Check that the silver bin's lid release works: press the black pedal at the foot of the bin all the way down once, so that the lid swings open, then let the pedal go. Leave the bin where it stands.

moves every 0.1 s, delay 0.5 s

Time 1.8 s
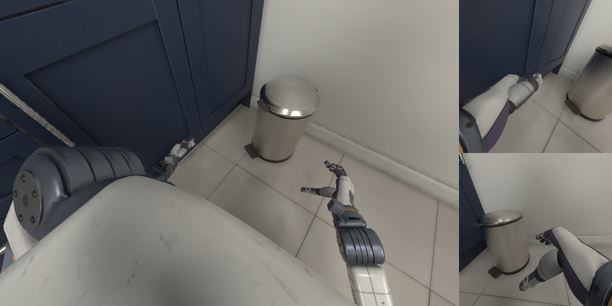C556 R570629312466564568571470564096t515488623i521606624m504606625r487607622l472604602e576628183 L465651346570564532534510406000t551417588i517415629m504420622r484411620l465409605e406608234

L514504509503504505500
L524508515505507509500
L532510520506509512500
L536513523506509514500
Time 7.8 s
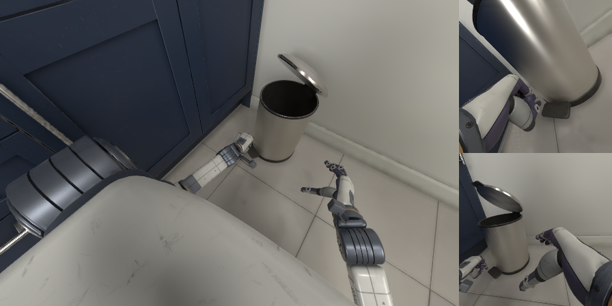C556 R570629312465564568571470564096t515488623i521606624m504606625r487607622l472604602e576628183 L522678378523590538454545423000t521456580i517452624m506457575r490460566l478461559e442632283

hold
hold
L500501500
hold
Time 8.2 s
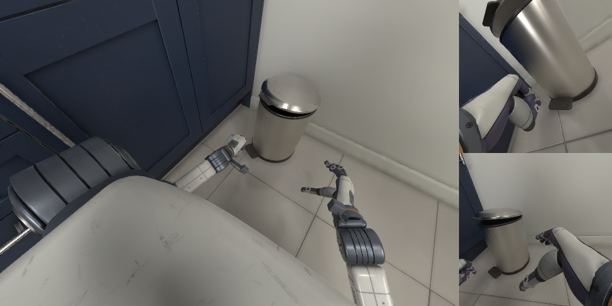C556 R570629312465564568571470564096t515488623i521606624m504606625r487607622l472604602e576628183 L513670368524589540455546424000t521456580i517452625m506457575r490460566l478461559e431630274

hold
hold
Lt499500508i499492502m500500503
Lt498507527i499477504m500497519r500501513l500502506
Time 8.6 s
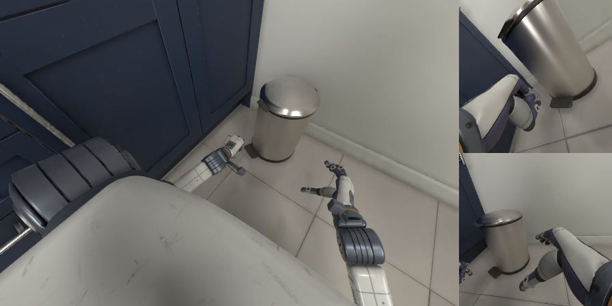C556 R570629312466564568571470564096t515488623i521606624m504606625r487607622l472604602e576628183 L511668367524588540455547424000t521456580i517452625m506457575r490460566l478461559e429629272

Lt495530542i501458503m498476542r498489539l500499527
Lt495553534i502453498m498445545r497453554l497475546
Lt496549517i505469497m499447530r496436540l493441538
Lt499529502i504482496m500464509r499452517l494440517
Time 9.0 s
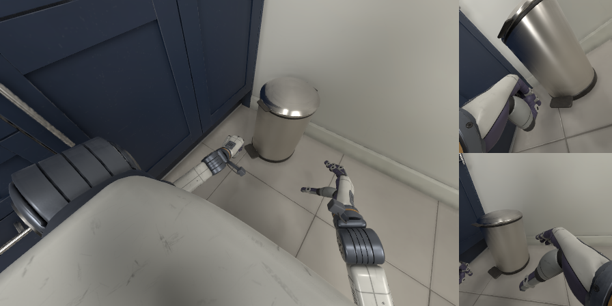C556 R570629312466564568571470564096t515488623i521606624m504606625r487607622l472604602e576628183 L511669367524588540455547424000t521456580i517452625m506457575r490460566l478461559e429629272

Lt499511498m500483500r501478501l497458497
Lm500491499r501488498l501485495
Ll501495497
Ll501497498
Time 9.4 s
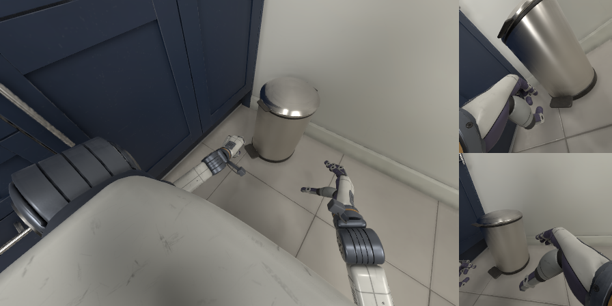C556 R570629312466564568571470564096t515488623i521606624m504606625r487607622l472604602e576628183 L511669367524588540455547424043t517481622i517412628m504435617r488450606l478460588e429629272

hold
hold
hold
Ll499498499
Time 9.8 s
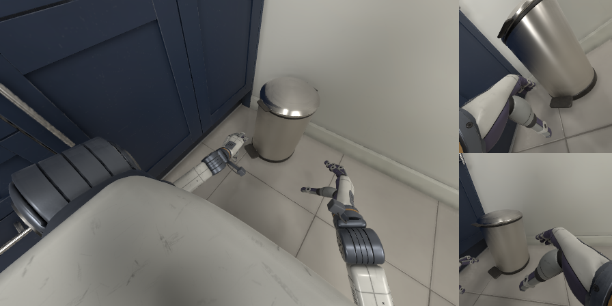C556 R570629312466564568571470564096t515488623i521606624m504606625r487607622l472604602e576628183 L511669367524588540455547424096t515512623i521395624m504396625r488399623l471398604e429629272

hold
hold
hold
hold
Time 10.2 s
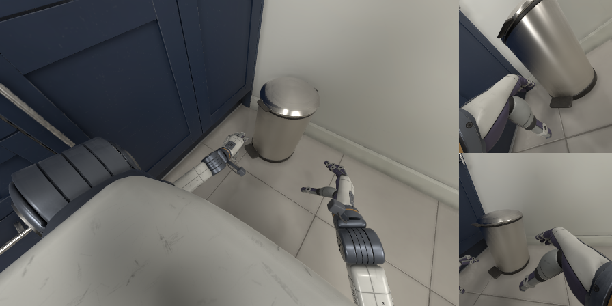C556 R570629312466564568571470564096t515488623i521606624m504606625r487607622l472604602e576628183 L511669367524588540455547424096t515512623i521394624m504394625r487393621l473398603e429629272

hold
hold
hold
hold
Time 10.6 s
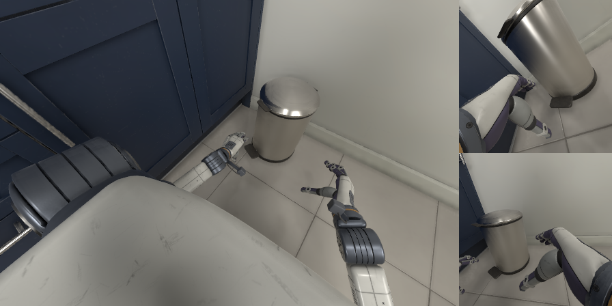C556 R570629312466564568571470564096t515488623i521606624m504606625r487607622l472604602e576628183 L511669367524588540455547424096t515512623i521394624m504394625r487393621l472396602e429629272

hold
hold
hold
hold
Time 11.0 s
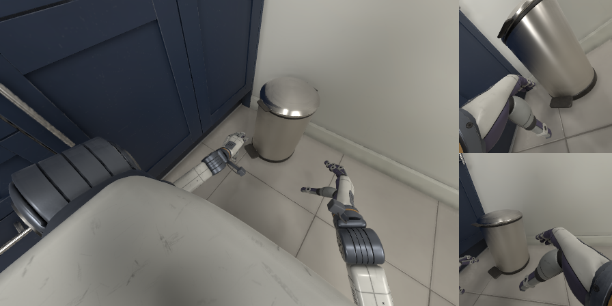C556 R570629312466564568571470564096t515488623i521606624m504606625r487607622l472604602e576628183 L511669367524588540455547424096t515512623i521394624m504394625r487393621l472396602e429629272

done
